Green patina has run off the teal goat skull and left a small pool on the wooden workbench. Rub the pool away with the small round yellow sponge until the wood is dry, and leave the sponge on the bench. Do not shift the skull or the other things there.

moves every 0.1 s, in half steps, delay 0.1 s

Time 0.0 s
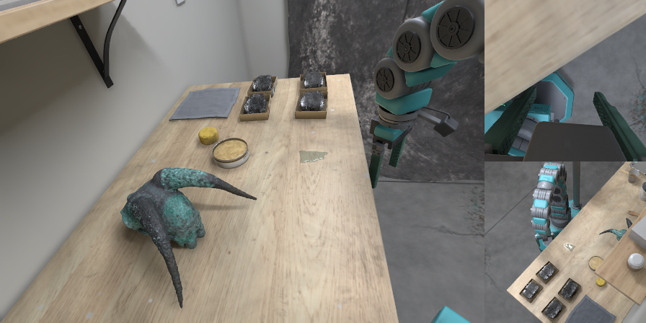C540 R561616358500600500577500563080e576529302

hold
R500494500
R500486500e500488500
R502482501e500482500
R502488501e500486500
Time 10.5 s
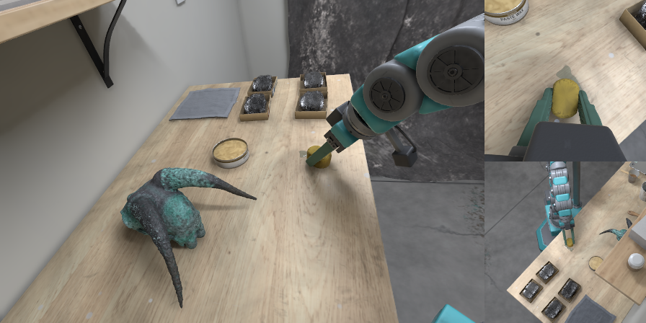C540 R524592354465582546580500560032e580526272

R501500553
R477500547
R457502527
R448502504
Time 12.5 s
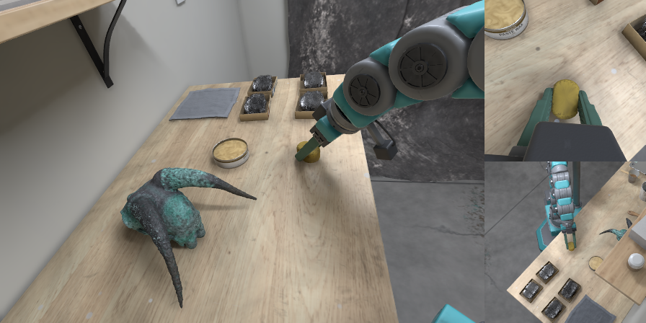C540 R518592358466582547580500560032e576526276

R526502492
R529500504
R527490518
R526478531
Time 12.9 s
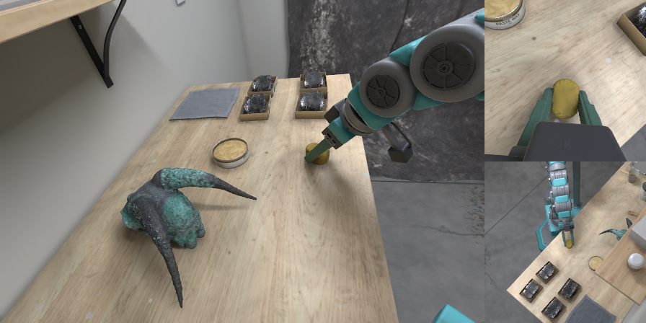C540 R523592357465582546580500560032e580526274

R531474549
R539476561
R541486562
R537496551
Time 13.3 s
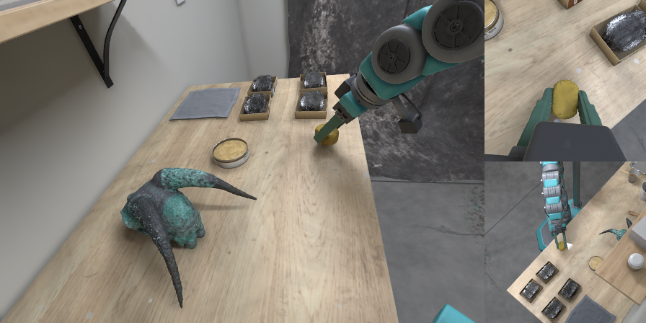C540 R530586368465582546580500560032e584524282

R522500529
R507498510
hold
hold
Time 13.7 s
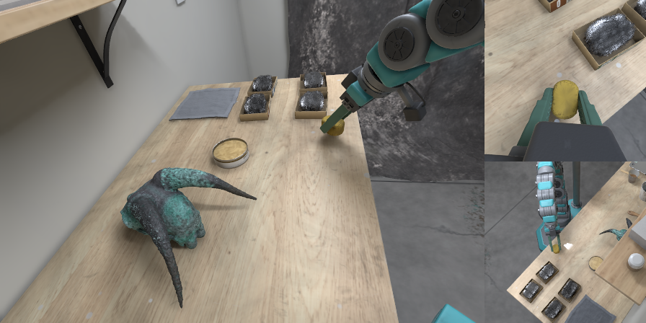C540 R534586373465582546580500560032e587524287

hold
hold
R500500500
R498500499
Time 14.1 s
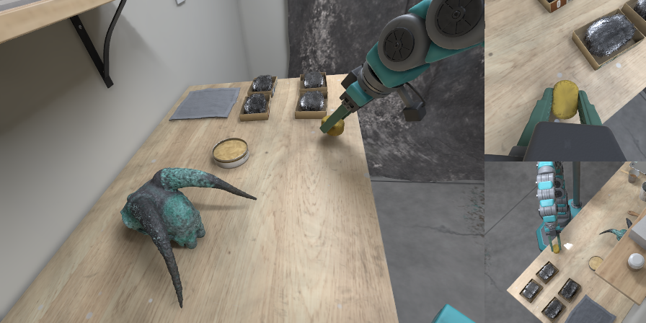C540 R534586373466582546580500560032e587524287

hold
hold
hold
R502512501
